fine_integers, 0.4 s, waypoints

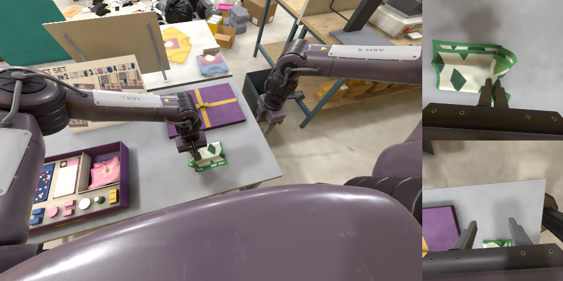R 432 -313 160, 0 0 -100, -100 -2 0, 59. L 424 -19 66, 0 -1 -100, -1 100 -1, 4. Base. Head -14 60. Camera 121 -19 688, 48 -12 -87, -24 -97 0
43244,-31265,15953,22366,-22023,-68,5861,42414,-1850,6597,-232,31374,-127,431,0,0,0,-2460,10479

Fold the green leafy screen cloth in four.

43254,-31269,15943,22370,-22024,-70,5860,42384,-4902,6659,-232,31370,-121,627,2,9,0,-2469,10476
